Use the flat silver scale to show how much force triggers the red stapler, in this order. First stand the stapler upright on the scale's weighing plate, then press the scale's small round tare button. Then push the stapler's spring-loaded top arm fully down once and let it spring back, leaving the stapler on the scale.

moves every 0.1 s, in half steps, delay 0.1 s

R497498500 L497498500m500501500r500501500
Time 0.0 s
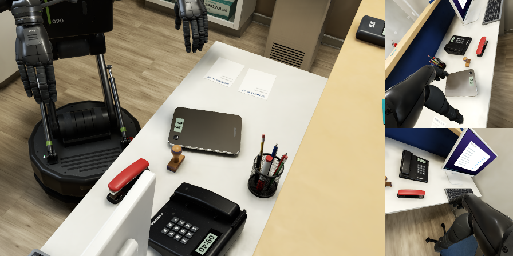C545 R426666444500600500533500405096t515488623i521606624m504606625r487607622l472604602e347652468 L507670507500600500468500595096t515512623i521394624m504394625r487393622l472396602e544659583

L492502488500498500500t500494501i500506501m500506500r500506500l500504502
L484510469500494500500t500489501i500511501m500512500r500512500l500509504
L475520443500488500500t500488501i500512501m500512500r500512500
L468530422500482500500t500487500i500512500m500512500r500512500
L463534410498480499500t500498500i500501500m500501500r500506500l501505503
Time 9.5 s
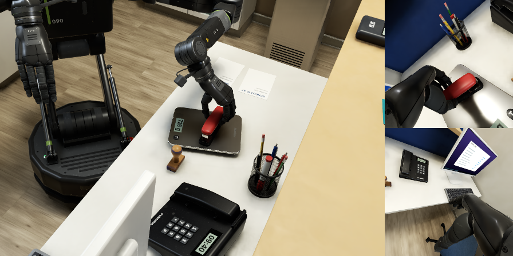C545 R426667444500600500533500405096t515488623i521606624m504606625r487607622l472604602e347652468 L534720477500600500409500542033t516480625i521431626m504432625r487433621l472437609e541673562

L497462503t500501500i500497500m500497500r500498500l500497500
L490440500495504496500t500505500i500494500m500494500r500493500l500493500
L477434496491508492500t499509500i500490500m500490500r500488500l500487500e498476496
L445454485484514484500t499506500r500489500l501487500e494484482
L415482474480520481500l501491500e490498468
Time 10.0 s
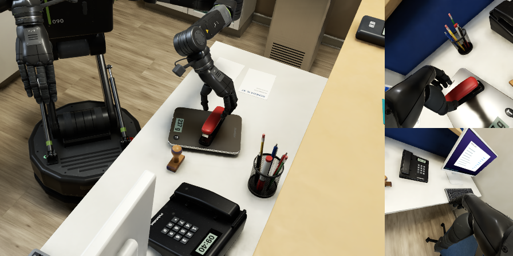C545 R426666444500600500533500405096t515488623i521606624m504606625r487607622l472604602e347652468 L532709477504600496411505546049t515486625i521422626m504423625r487423621l472425609e541668561

L396504469478524479500l500495500e484512453
L395508467475524480500e481516448
L411510473478520482500t500499500e480516449
L431506480485516487500l500499500e482512459
L461502491491508492500
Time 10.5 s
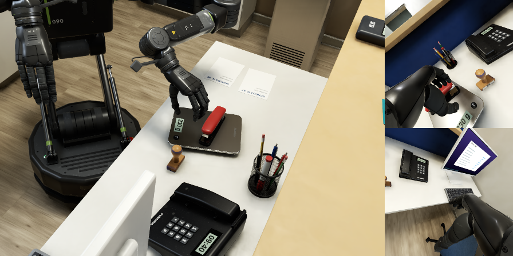C545 R426667444500600500533500405096t515488623i521606624m504606625r487607622l472604602e347652468 L507710467519595474425531559052t515487625i521420626m504420625r487419621l472417609e537672550

hold
hold
hold
hold
hold
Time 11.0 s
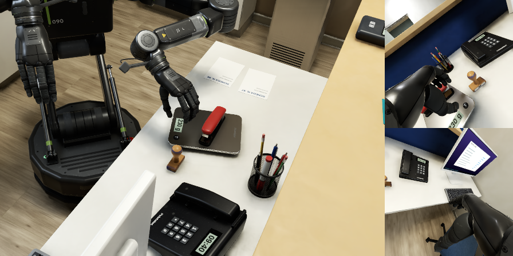C545 R426666444500600500533500405096t515488623i521606624m504606625r487607622l472604602e347652468 L506711467520594472426533559052t515487625i521420626m504420625r487419621l472417609e536672549

hold
L499500502
hold
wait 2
Lt505498500i500496500m500499500
Lt530482498i501481498m500487502r500495501
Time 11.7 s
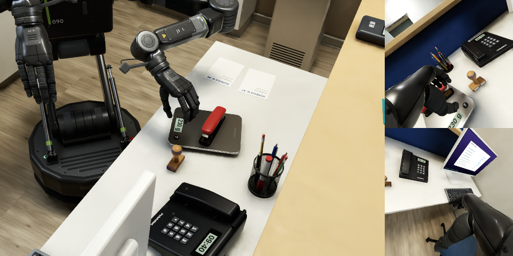C545 R426666444500600500533500405096t515488623i521606624m504606625r487607622l472604602e347652468 L506711467520594472426533559052t516486625i521419626m504420625r487419621l472417609e536672549

Lt550459486i503459489m500462499r499480500l497493498
Lt548440468i504453481m500443487r497457492l493480493
Lt518433456i505460476m500446477r496452484l491471485
Lt489445461m500467479r497463481l491471480
Lt485470478i502490490m500487489r498479484l495481484
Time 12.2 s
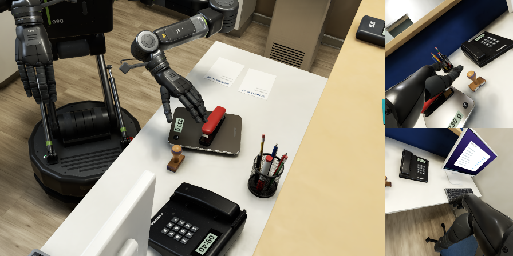C545 R426666444500600500533500405096t515488623i521606624m504606625r487607622l472604602e347652468 L506711467520594472426533559036t569407581i526361602m504352607r484366608l463388595e536672549

Lt491491495i499500500m500498498
Lt498508507i493522518m500517512r500505504l499498498
Lt494522514i490556529m500570519r502549521l501517512
Lt482534512i493581522m501599487r505591501l509560513
Lt467541502i498570506m502581459r507588461l516578484
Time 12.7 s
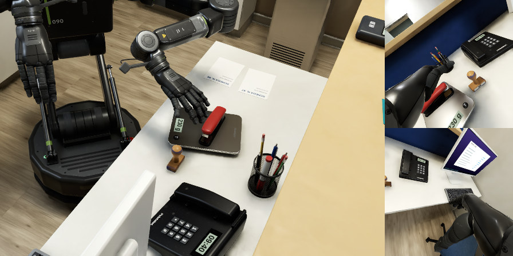C545 R426666444500600500533500405096t515488623i521606624m504606625r487607622l472604602e347652468 L506711467520594472426533559000t558412586i517411628m504420622r484411620l464403601e536672549

Lt465542496m502536457r506549446l514559463
Lt468542496i500515497m501507479l510522462
Lt471540493i499507498m501502493
Lt473540491m500500495l501500493
L499508502t472542490i499508498m500500496
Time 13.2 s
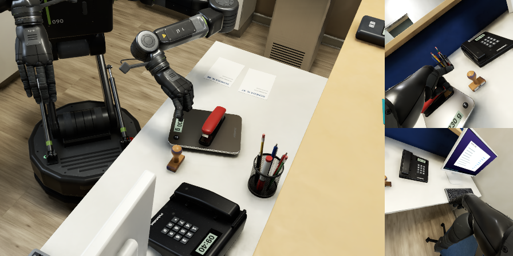C545 R426666444500600500533500405096t515488623i521606624m504606625r487607622l472604602e347652468 L506711467520594472426533559000t552413590i516444627m506457577r490460567l478462561e536672549

L499528502t475540491i498508498
L499546502t485545483
L500556500500502500500t489533494
L500556500t494513500
L499548502t494508500i496494502e495518496
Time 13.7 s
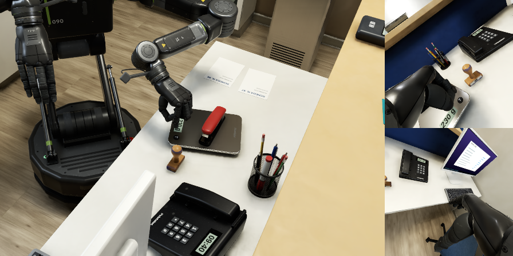C545 R426667444500600500533500405096t515488623i521606624m504606625r487607622l472604602e347652468 L506722467519594472427533559000t531451581i518455623m506456574r490460567l478462560e536678549

L497538500t495505499i497497500
L497524500t498502499i497499500
L499518502t499501499
L500512503t498501500i498500500
L499510502t498500500
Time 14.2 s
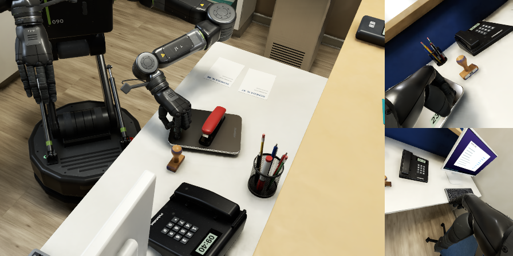C545 R426666444500600500533500405096t515488623i521606624m504606625r487607622l472604602e347652468 L506730467519594472427533559000t525457581i517450625m506456574r490460567l478462559e536681549

Lt498500500i499501499
L499504502t498499500i499502499
Li499500500
Li500503499
L499492502i500503499
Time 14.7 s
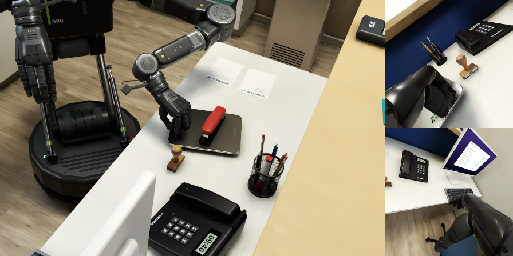C545 R426666444500600500533500405096t515488623i521606624m504606625r487607622l472604602e347652468 L506730467520594471427533559000t522456581i517450625m506456574r490460567l478462560e535681548

L499470502t499500500i501503499
L500438503i500501500e503472503
L502408501i500501500e504456501
L517404501i499500500e510454513
L547422500i500501500e517464532
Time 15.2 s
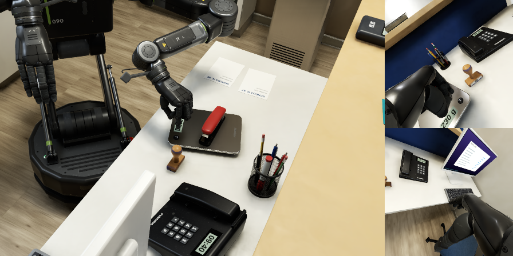C545 R426666444500600500533500405096t515488623i521606624m504606625r487607622l472604602e347652468 L507714467519594472427533559000t521456580i517452624m506456574r490460567l478462559e537674550

L578454500e520478551
L595482498
L589502499i500499500
L562516500
L531516500
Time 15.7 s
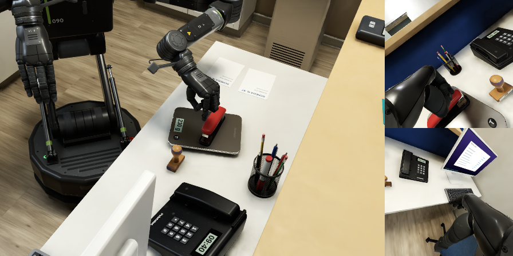C545 R426666444500600500533500405096t515488623i521606624m504606625r487607622l472604602e347652468 L527710466519594472426532560000t521456580i517452624m506456574r490460567l478462559e541672562

L510508500i500501500
Li500502500
Li500501500
Li500499500
hold
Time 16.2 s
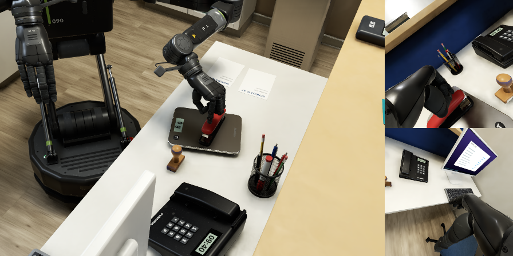C545 R426666444500600500533500405096t515488623i521606624m504606625r487607622l472604602e347652468 L529712466519594472427533559000t521456580i517453624m506456574r490460567l478462559e542672563

L499498502
L496506502i500498501
L496516502i500498501
L496520502
L497518500
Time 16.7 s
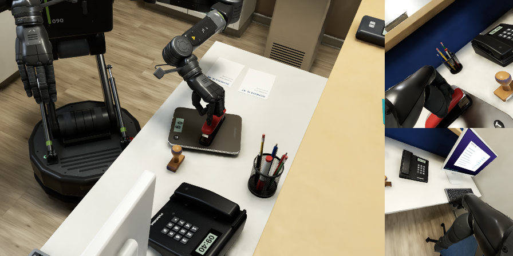C545 R426666444500600500533500405096t515488623i521606624m504606625r487607622l472604602e347652468 L529715466519594472427533559000t521456580i518453624m506456574r490460567l478462559e542673563

L497516500
L499518502
L499516502i499500500
L500516503
L500514503
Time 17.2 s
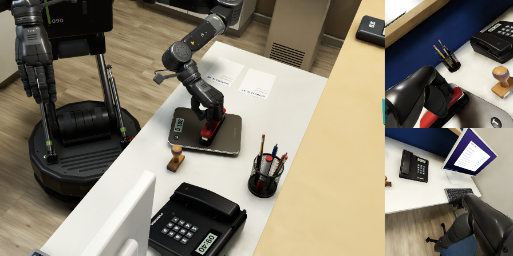C545 R426666444500600500533500405096t515488623i521606624m504606625r487607622l472604602e347652468 L528719466519594471427533559000t521456580i517452625m506456574r490460567l478462559e541675563

L502514504
L500510503
hold
hold
L502498504e501492498
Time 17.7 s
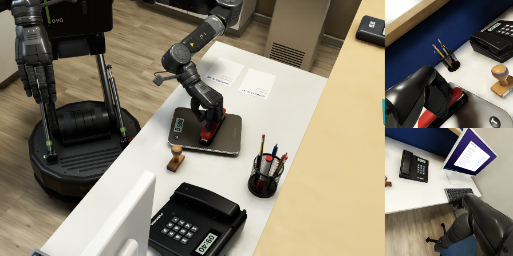C545 R426666444500600500533500405096t515488623i521606624m504606625r487607622l472604602e347652468 L528719466519594471427533559000t521456580i517451625m506456574r490460567l478462559e541676563

L502486504
L502472504
L499460504i500501500
L497446503
L495432506
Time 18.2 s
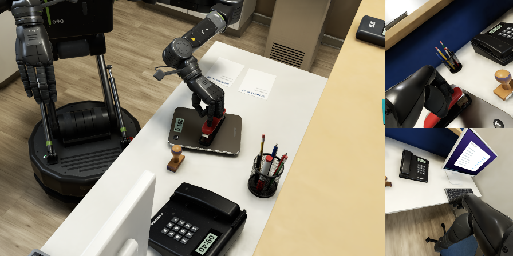C545 R426666444500600500533500405096t515488623i521606624m504606625r487607622l472604602e347652468 L529712466519594472427533559000t521456580i517453624m506456574r490460567l478462559e542672563

L488414518i500499500e501466506
L479406535
L469410553
L462424567
L457432574
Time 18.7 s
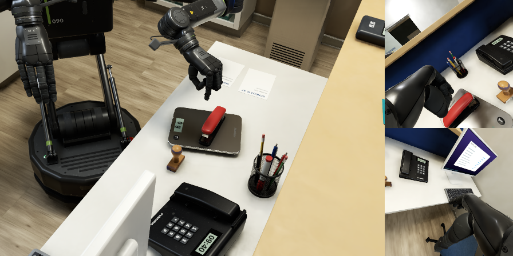C545 R426666444500600500533500405096t515488623i521606624m504606625r487607622l472604602e347652468 L523691476519594471427533559000t521456580i517452624m506456574r490460567l478462559e543665568

L456436575
L463448563e500476516
L473462548e500480513
L484480526e499488504
hold
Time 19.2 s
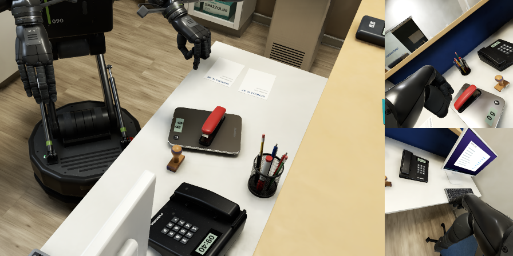C545 R426666444500600500533500405096t515488623i521606624m504606625r487607622l472604602e347652468 L515680490520594471427533559000t521456580i517452624m506456574r490460567l478462559e543660572

hold
hold
hold
hold
hold
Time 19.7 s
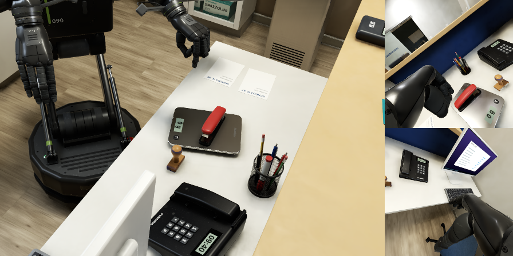C545 R426666444500600500533500405096t515488623i521606624m504606625r487607622l472604602e347652468 L515680490519594472427533559000t521456580i517452624m506456574r490460567l478462559e543660572

hold
hold
hold
hold
hold
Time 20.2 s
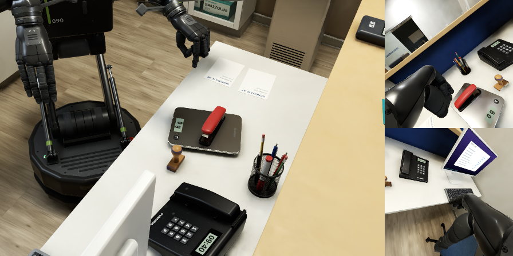C545 R426666444500600500533500405096t515488623i521606624m504606625r487607622l472604602e347652468 L515680490519594472427533559000t521456580i517452624m506456574r490460567l478462559e543660572

done
